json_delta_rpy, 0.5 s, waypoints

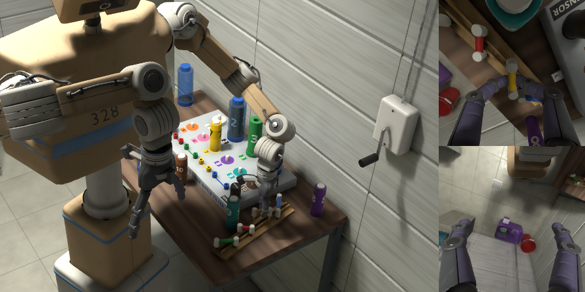R 367 -181 505, 0 0 -100, 0 100 0, 126, tips 0 -74 146, 0 74 147. L 297 365 69, 0 0 -100, -66 75 0, 5, tips 0 12 145, 0 -10 146. Base. Camera 1010 -875 1410, -46 64 -61, 79 61 4

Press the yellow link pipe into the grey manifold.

{"right": {"position": {"x": -0.1, "y": 0.0, "z": 0.0}}, "left": {"position": {"x": -72.0, "y": 20.8, "z": 69.8}, "rotation": {"roll": 0.0, "pitch": 0.1, "yaw": -18.2}, "grip": 0.00, "thumb": {"thumb_x": 0.0, "thumb_y": -11.7, "thumb_z": -5.0}, "index": {"index_x": 0.0, "index_y": 17.6, "index_z": -8.0}}}
